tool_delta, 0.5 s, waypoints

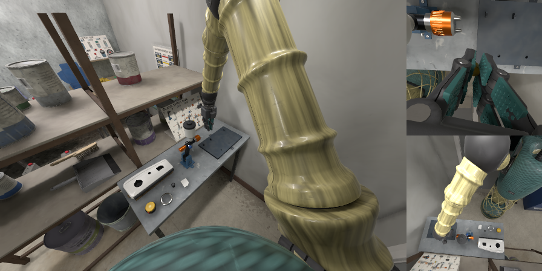R 33 544 692, 0 100 1, 84 0 54, 9. Base. Head -19 42. Camera 801, 0 67 74, 100 0 0

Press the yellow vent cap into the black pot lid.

R516410391500500494491 B500500500
